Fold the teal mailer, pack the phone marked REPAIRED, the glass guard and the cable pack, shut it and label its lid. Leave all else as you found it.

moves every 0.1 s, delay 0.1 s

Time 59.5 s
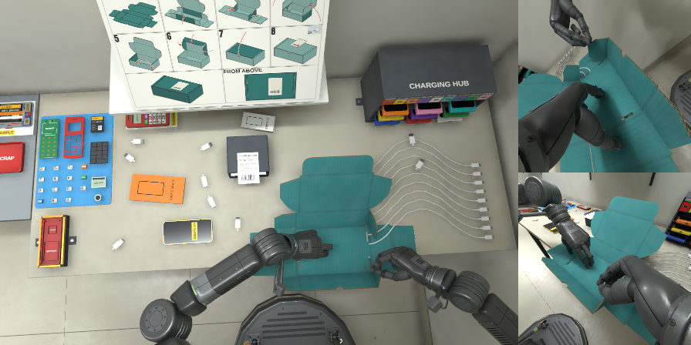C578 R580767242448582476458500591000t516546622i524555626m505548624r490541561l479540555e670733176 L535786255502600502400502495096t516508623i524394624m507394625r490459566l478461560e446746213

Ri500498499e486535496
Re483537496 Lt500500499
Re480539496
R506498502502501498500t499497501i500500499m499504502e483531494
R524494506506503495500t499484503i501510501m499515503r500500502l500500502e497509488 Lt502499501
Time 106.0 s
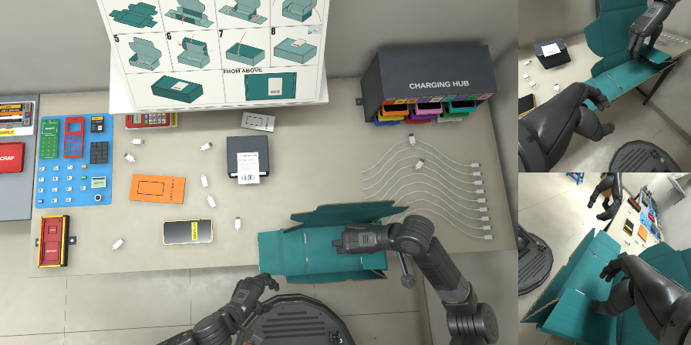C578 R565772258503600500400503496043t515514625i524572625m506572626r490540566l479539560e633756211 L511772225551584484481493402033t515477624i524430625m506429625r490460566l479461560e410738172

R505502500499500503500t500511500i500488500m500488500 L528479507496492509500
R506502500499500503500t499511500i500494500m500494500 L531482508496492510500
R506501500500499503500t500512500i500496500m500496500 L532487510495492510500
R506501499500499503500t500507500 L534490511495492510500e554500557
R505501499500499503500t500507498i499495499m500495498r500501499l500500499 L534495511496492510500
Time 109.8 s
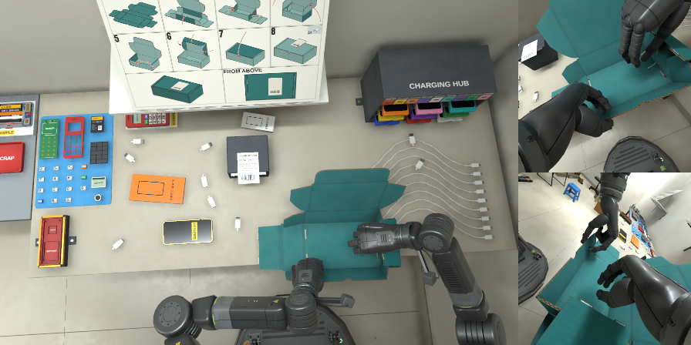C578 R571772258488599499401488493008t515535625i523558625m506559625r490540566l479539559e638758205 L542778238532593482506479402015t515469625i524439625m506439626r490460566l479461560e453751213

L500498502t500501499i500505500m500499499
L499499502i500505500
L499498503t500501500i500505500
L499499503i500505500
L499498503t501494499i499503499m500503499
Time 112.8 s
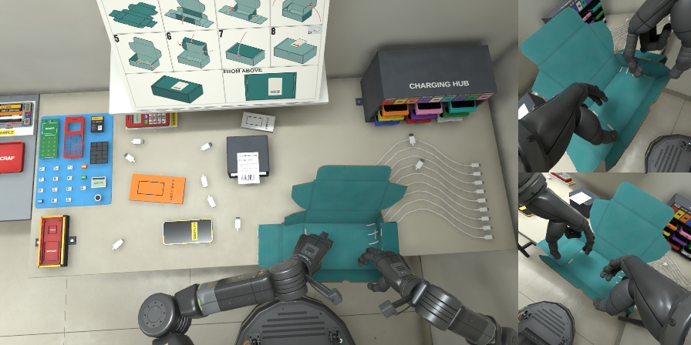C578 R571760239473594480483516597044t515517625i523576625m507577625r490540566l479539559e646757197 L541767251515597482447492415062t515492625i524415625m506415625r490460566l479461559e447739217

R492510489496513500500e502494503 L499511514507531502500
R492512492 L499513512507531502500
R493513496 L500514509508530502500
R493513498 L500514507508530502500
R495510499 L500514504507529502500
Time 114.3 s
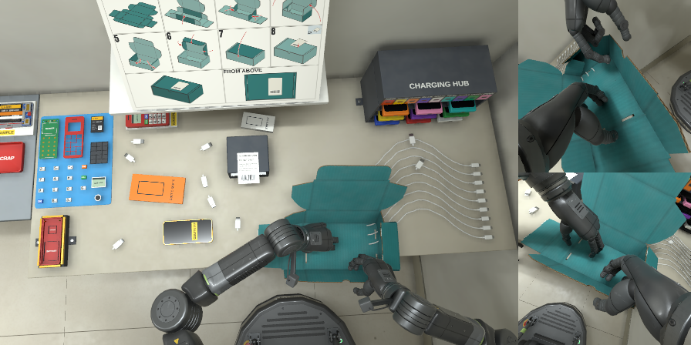C578 R567775237470593480498521598044t515517625i523576625m507577625r490540566l479539559e647759194 L541786260498600500400498494061t515492625i524415625m506416625r490460566l479461559e454742218

R500512502
Li500498501m501496501
Li500497501m501496501
L498511499500500503500
Lm500495502
Li500496500m500495501
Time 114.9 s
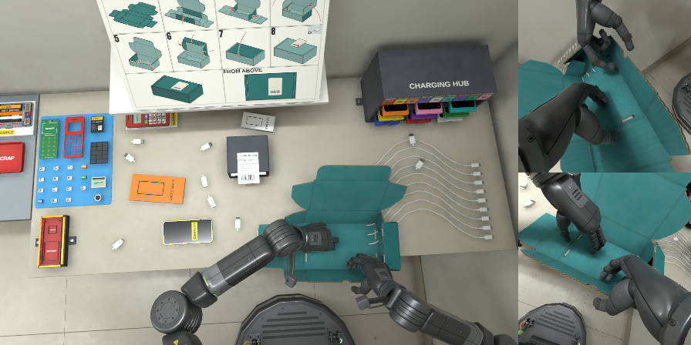C578 R567779237470593480498520598044t515517625i523576625m507577625r490540566l479539559e647760191 L541786260500600500400500494061t515492625i524416625m506416625r490460566l479461559e453743218

hold
L498511499i500495500m500495501
R500500502
R500500503
Lm500495502
Li499495501
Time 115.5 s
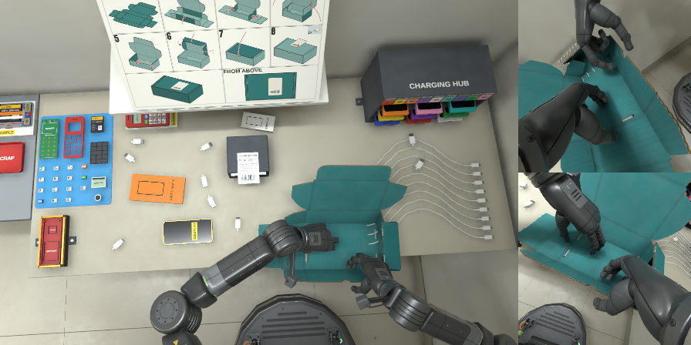C578 R567779238470593480498520598044t515517625i523576625m507577625r490540566l479539559e647760191 L541786260500600501400500494061t515492625i524416625m506415625r490460566l479461559e453743218

Lm500494502
Li499494501
Rt500504500i500497500m500497500
R500499502499502500500t500506500i500495500m500495500 Li500494500
R499499503499503500500t500506500m500495500
R499498504t500505500i500495500m500495500 Li500494499
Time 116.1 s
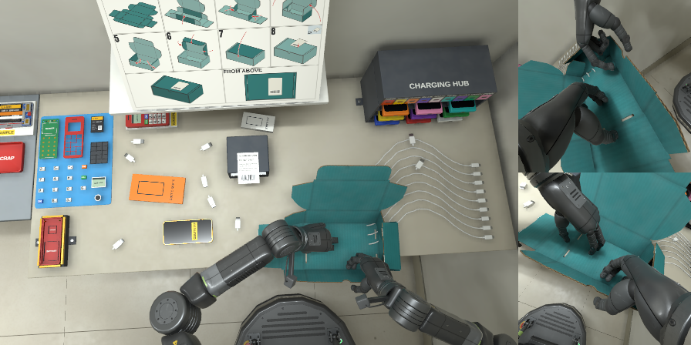C578 R566779238470593480499521598039t515520625i523574625m507574625r490540566l479539559e647760191 L541786259500600501400500494062t515492625i524415626m506415626r490460566l479461559e453743218

R499498504t500505500i500495500m500495500
R500498504t500504500i500495500m500495500
R500499504t500499500i500495500m500495500 L499511499
R500499504t500499500i500495500m500495500 Lt500499500m500497501
R500499504i500495500m500495500 Lt500494500i500502500m500501500r500500499l500500499
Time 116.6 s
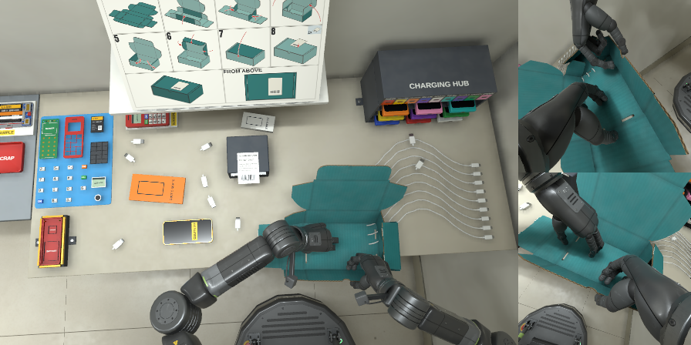C578 R566779239469593480501521598026t515525625i523566625m506566625r490540566l479539559e646761193 L541786260500600501400500494064t515493625i524412625m506415625r490460566l479461559e453743218

R500499504i500495500m500495500 Lt500490500i500505500m500504500r500500497l500500497
R500499504i500495500m500494500
R500499505i500495500m500494500 Lr500500497
R500499505i500495500m500494500 Lt500494500m500501501r500500497l500500498
R500499504i500494500m500494500 Lt500497500l500500498
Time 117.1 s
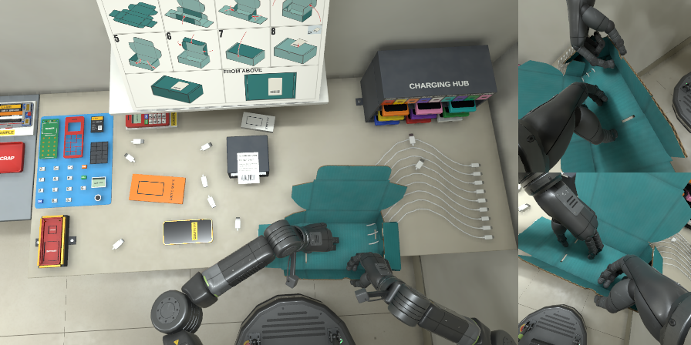C578 R566778241469593480500521598020t515523625i523559626m506558626r490540566l479539559e646761193 L541786260499600501400499494059t515489625i524413625m506417625r490460563l479461557e453743218

R500499504i500494500m500494500 Lt500499500m500499501r500499498l500499498
R499499504t500504499i500497499m500499499 Lt501500500i500503501l500499500
R499500504t501513497i499497498m499497497r500501499l500500499 Lt500501500i500502501r499499501l500500501
R499501503t502523494i498494496m499493495r500500497l500500498 Ll500501502
R500502502t503531488i497489494m499488493l501500497 Lm500498500r500500502
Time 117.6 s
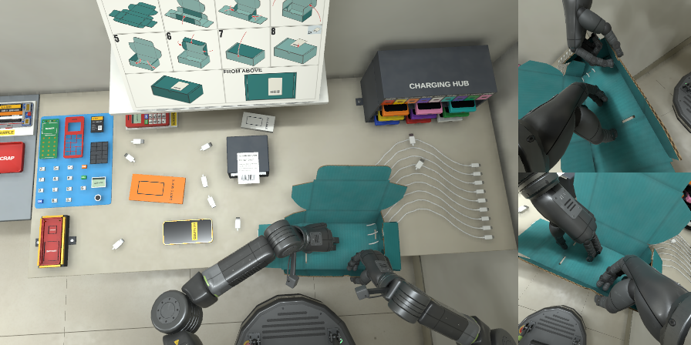C578 R566778242469593480501521598011t515526624i523551625m506552624r490540566l479539559e645760194 L541786260499600501400500494059t515489625i524414625m507417625r490459561l479460555e453743218

R500502501t503527489i498490495m499490494r500500497 Lt500502500r500500502l501500502
Rt502525490i498490496m498488494r500500497l501501497
Li500501500r500500502
Rt502526489i497490496m497486493r500500497l500500498
Rr500500497l500500498 Ll500501501
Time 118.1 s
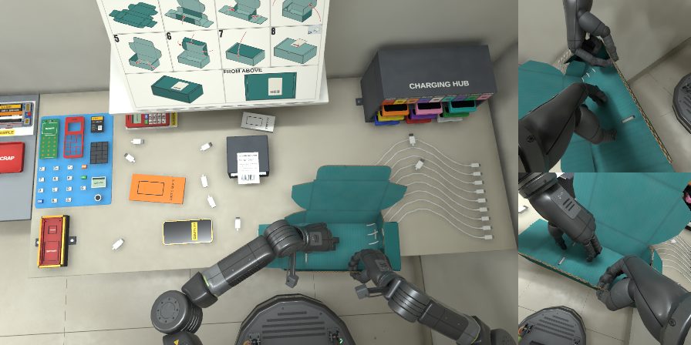C578 R566778243469593481501521598000t516535623i522547623m508549623r491540561l479540555e645760194 L541786260500600500400500494059t515489625i524414625m507416625r490459564l479460558e453743218

R498502502l500500498 L495511501
R497503505i501489495r499501497l500501498 L493511503499499503500
R495503509500499499500 L490511507499498503500
R492502513500498500500 L486511511500497503500
R488502516500497500500t503528488i495493497r500501499l500501499 L483511515500496502500
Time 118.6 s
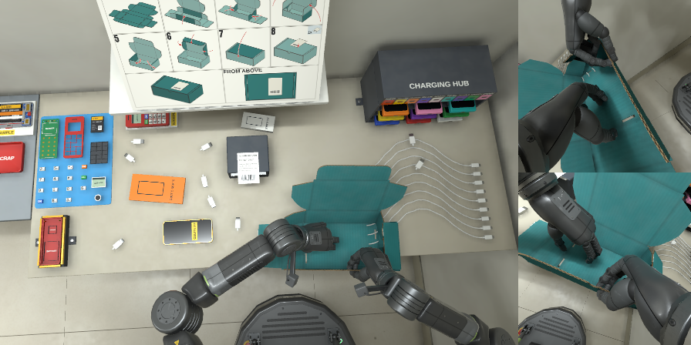C578 R566778244469593481500520598000t515534623i525546623m505547623r490540558l479540552e644761195 L541786260499600500400499494060t515489625i525413625m507415624r490460565l479461558e454743218

R488502518499497500500 L483511516500496502500
R489502516499497499500 L484511514
R491503514t504527488i498491495r500501499 L487511512500497503500
R493503510500498500500 L489511508
R496503506500499500500
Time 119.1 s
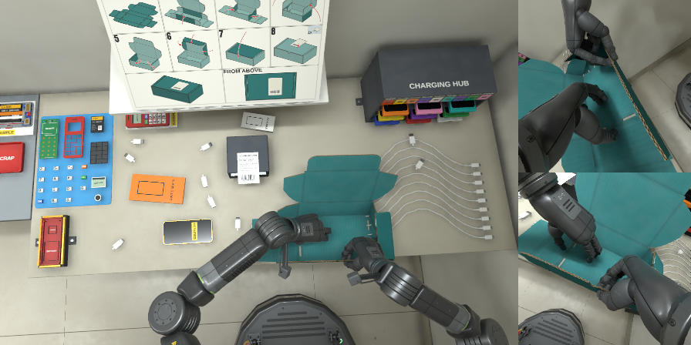C578 R562778251471593479496521598000t515534623i522547624m505547623r490541557l478541551e639761201 L536786266499600500401499489062t516490625i525411625m507415624r490460565l479461558e452742218

hold
hold
hold
L495500501493490500500
L493489502486481497500e493495500
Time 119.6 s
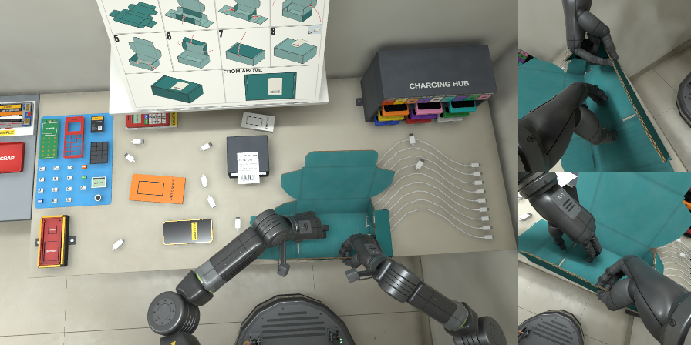C578 R561778252471593479495520598000t515534623i524546623m505547623r490542556l478541551e638761201 L535786267499600501401499488062t515491625i524411625m507415624r490460565l479461558e452742218

L491478503481473494500e488492498
R499502500 L490470503480470492500t500501500m500500501r500500501l500500501
L484470501479468491500
L477473499478467490500r500500501
Rt504527488i495490495r499501499 L468479498476465489500
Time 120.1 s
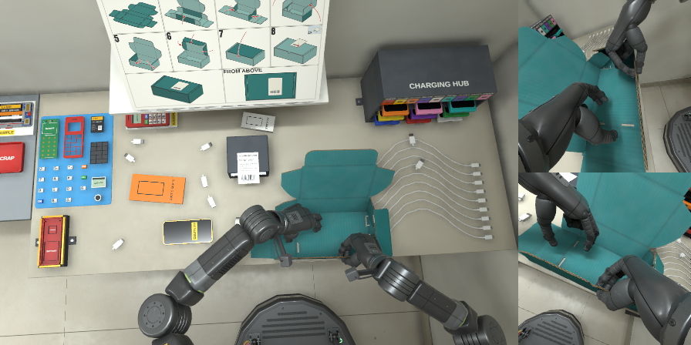C578 R561778253470593479495521598000t516534623i524547623m505547623r490542556l478541551e638761202 L531777267515596475414500449062t515491625i524415625m507415625r490460565l479461559e446739216

L462484498476465489500
L457490498475464489500
L455494500476464490500e464497470
L456500501476465490500e467496470
L458503504477467490500
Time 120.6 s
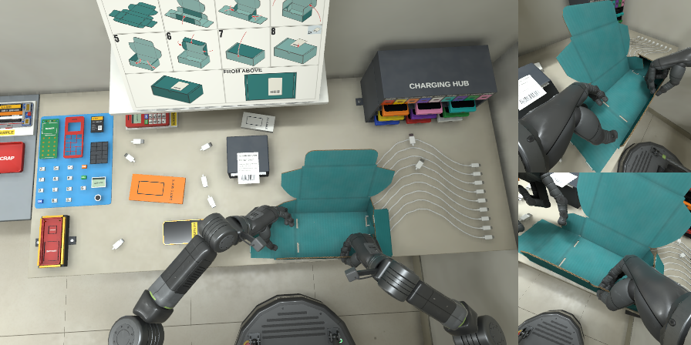C578 R560778253470593479494520598000t515535623i518547623m505547623r489543556l478541551e638761202 L512769266554574460459482410062t514492625i524415625m507415626r490460566l479461559e427739201

L463504505483477492500
L467504507491487496500
L471505509497495499500
L476505508
L485504505
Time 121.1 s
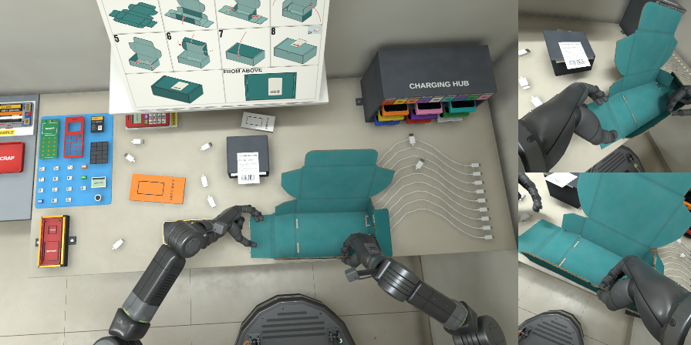C578 R560778253471593479494520598000t515535623i518547623m505547623r489543556l478541551e638761202 L498770269571561465483466407062t514492625i524415625m507415626r490460566l479461559e421739194

Rt503527489
hold
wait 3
L501499500
L502499500
hold
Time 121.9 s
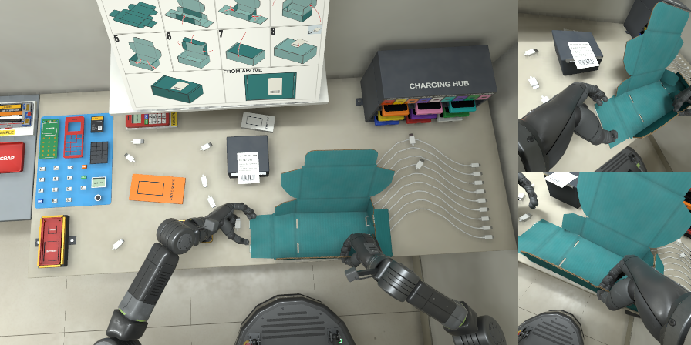C578 R560778253471593479494520598000t515535623i518547623m505547623r489543556l478541551e638761202 L494771270571561465483466407062t514492625i524415625m507415626r490460566l479461559e421739194

hold
Rt502527488i502489494
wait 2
Lt500506500i500493499m500497499r500500501
Lt499520498i499478494m499485497r499501512l500501505
Lt499532492i498469490m498469491r497477541l499493530
Lt501537483i497464483m498462485r496435546l495459545
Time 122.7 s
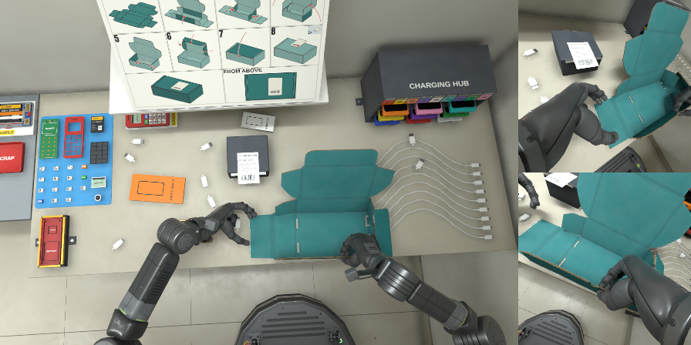C578 R560778253471593479494520598000t515535623i519547623m505547623r489543556l478541551e638761202 L494771271571561465483466407074t514498625i524407624m506410625r490460568l479462560e421739194

Lm498473488r497413525l489422525
Lt500515488i499486491r500436503l490421496
Lt500509492m499493495l496451479
Lr501487493
Lr499504505l499507507
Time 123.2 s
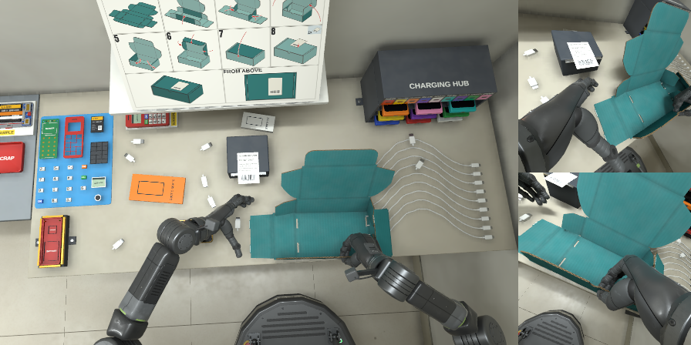C578 R560778253471593479494520598000t515535623i519547623m505547623r489543556l478541551e638761202 L494771271571561465483466407096t515536607i521371607m504373610r487378609l468379589e421739194

Lr499507505l500507508
Lr498512506l498508507
Rt501526488i501490495 L500499500r497513505l497510508
Lr494513504l496511508
Ri500491496m500488492 Lr496513504l496512507
